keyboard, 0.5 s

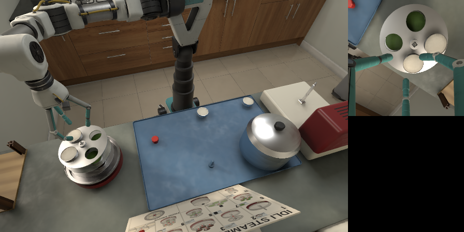R -346 530 365, 0 100 0, -93 0 -38, 64, tips 0 -38 199, 33 19 200, -33 19 200. Base. Camera 734, -1 79 62, 100 1 0

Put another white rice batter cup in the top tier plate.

> d104 f15 w46 q6
